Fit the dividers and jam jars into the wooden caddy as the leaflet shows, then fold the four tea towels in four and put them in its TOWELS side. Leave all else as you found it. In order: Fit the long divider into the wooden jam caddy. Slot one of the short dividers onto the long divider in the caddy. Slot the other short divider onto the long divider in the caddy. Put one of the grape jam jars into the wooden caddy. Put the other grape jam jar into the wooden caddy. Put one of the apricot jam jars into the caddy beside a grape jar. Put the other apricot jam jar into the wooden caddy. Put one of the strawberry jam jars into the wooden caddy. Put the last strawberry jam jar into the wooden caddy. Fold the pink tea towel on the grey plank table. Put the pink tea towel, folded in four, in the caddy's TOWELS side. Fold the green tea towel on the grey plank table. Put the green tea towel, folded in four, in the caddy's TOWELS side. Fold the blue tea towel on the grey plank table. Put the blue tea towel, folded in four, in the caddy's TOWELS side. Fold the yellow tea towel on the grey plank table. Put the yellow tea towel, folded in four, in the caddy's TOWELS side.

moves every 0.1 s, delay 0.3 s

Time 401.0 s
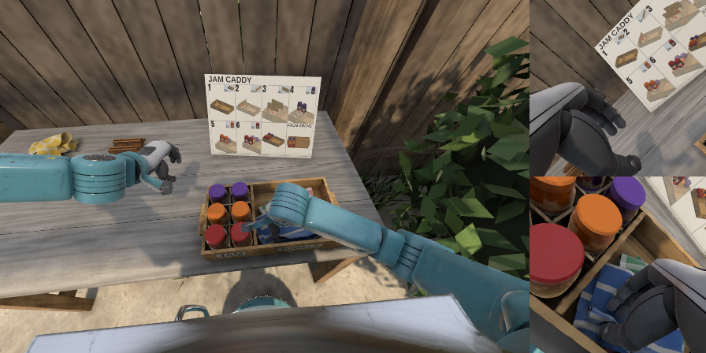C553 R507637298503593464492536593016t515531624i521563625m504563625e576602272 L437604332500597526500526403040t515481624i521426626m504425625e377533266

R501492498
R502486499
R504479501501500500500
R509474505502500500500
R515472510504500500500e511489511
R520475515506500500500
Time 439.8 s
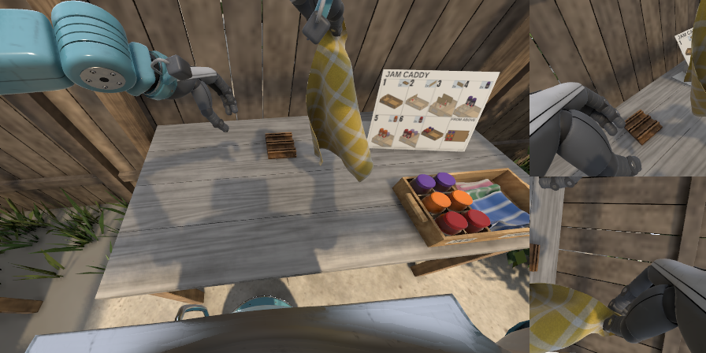C553 R527527342561567543442500582000t514539624i522549625m506552627e583504296 L480564335543590500483509402041t515481624i521425625m504425625e390519277

hold
hold
L500501500500500499500
L499504499499499497500
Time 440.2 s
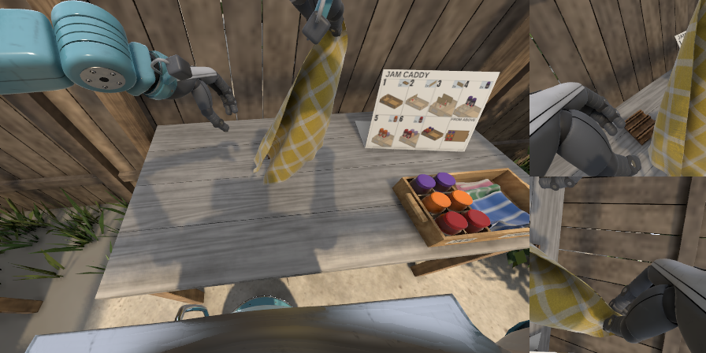C553 R527527342561567543442500582000t514539624i522549625m506552627e583504296 L480564335543590500483509402040t515481624i521426625m504425625e390519277

L497509498499498494500
L496513497499497491500
L496517497498497488500
L495520497498497486500
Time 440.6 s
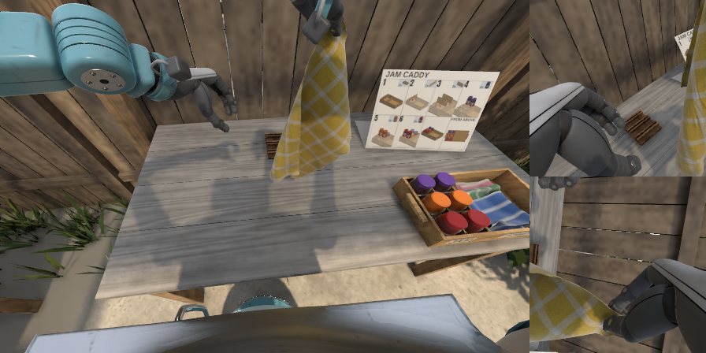C553 R527527342561567543442500582000t514539624i522549625m506552627e583504296 L480565335545590500483509402040t515481624i521426625m504425625e389519277

L494523496498496484500
L494524495498496483500
L494524495497496484500
L495523496497496484500
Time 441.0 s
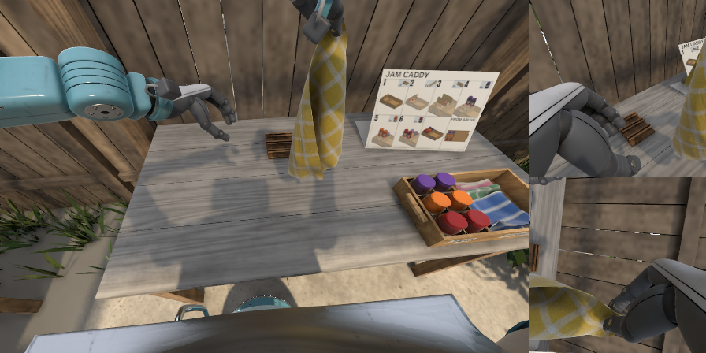C553 R527527342560567543442500582000t514539624i522549625m506552627e583504296 L479571334558581500489509401040t515481624i521426625m504425625e384528274

L497524496498495484500
L500524496499494484500
L503523496500494484500
L506523497501493485500
